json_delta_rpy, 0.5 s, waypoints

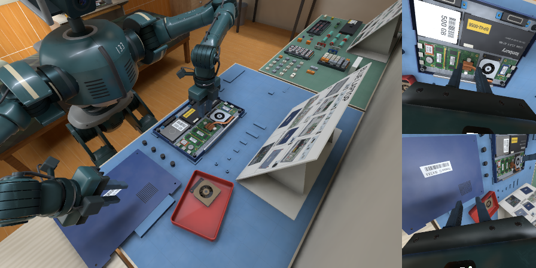R 427 -230 124, 1 57 -82, 0 82 57, 31. L 388 159 84, -1 0 -100, 1 100 0, 30. Base. Camera 737 -261 594, -43 49 -76, 77 64 -3

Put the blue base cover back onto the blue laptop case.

{"right": {"position": {"x": 0.0, "y": 0.0, "z": -0.1}}, "left": {"position": {"x": 0.0, "y": -0.2, "z": 0.1}, "rotation": {"roll": 0.0, "pitch": -0.1, "yaw": 0.0}}, "base": {"forward": -39.2, "left": -20.7, "turn_left": -0.4}}
